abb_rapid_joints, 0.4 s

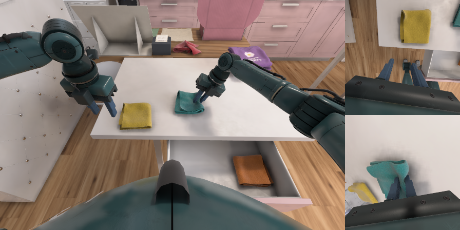R joints 67 22 -69 54 88 -75 28, 602 -114 822, 2 42 -91, -5 -91 -42, 15. L joints 88 53 -81 118 88 -95 55, 411 201 961, 8 0 -100, -17 -98 -1, 46. Torso joints 364. Base. Head 0 49. Camera 107 0 1289, 66 0 -75, 0 -100 0
T_ROB_R: MoveAbsJ [67.5,21.9,-68.7,53.6,87.8,-74.7,28.1], vmax, fine, tool0;
T_ROB_R: g_MoveTo 14.9;
T_ROB_L: MoveAbsJ [87.5,52.9,-81.4,118.3,87.8,-94.6,55.0], vmax, fine, tool0;
T_ROB_L: g_MoveTo 45.7;
Set_torso [364.0];
Set_base [0.0,0.0,0.0];
Set_head [-0.1,48.8];

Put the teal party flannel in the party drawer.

T_ROB_R: MoveAbsJ [67.2,22.0,-68.7,54.2,87.7,-74.4,28.4], vmax, fine, tool0;
T_ROB_R: g_MoveTo 6.3;
Set_base [-0.1,0.0,0.0];
